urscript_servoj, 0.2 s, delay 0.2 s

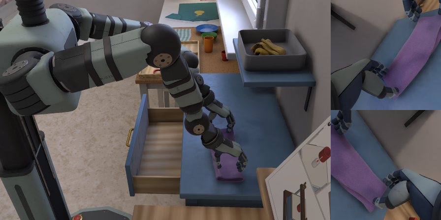R joints 109 2 21 96 24 24 5, 551 -133 828, 1 -1 -100, 100 -8 1, 46, tips 12 10 104, 18 68 105, 4 69 105, -11 69 102. L joints 68 26 93 83 44 38 -68, 565 59 819, -1 0 -100, -96 28 1, 46, tips 13 -10 105, 18 -69 105, 4 -69 106, -10 -69 102. Torso joints 766. Base. Camera 337 -849 1537, 3 83 -56, 100 -8 -6
servoj([1.9003, 0.0330, 0.3639, 1.6757, 0.4245, 0.4249, 0.0855]) # right
rq_move(111) # right
set_thumb([0.012, 0.010, 0.104]) # right
set_index([0.018, 0.068, 0.105]) # right
set_middle([0.004, 0.069, 0.105]) # right
set_ring([-0.011, 0.069, 0.102]) # right
servoj([1.1905, 0.4480, 1.6151, 1.4491, 0.7728, 0.6564, -1.1949]) # left
rq_move(110) # left
set_thumb([0.013, -0.010, 0.105]) # left
set_index([0.018, -0.069, 0.105]) # left
set_middle([0.004, -0.069, 0.106]) # left
set_ring([-0.010, -0.069, 0.102]) # left
set_torso([0.766])
set_base([0.000, 0.000, 0.0000])

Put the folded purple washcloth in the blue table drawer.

servoj([1.8239, 0.0217, 0.3512, 1.6037, 0.4187, 0.4320, 0.0918]) # right
rq_move(110) # right
set_thumb([0.012, 0.011, 0.104]) # right
set_middle([0.004, 0.068, 0.105]) # right
set_ring([-0.011, 0.068, 0.102]) # right
servoj([1.1805, 0.4088, 1.5727, 1.3553, 0.6901, 0.6116, -1.2688]) # left
set_index([0.018, -0.068, 0.106]) # left
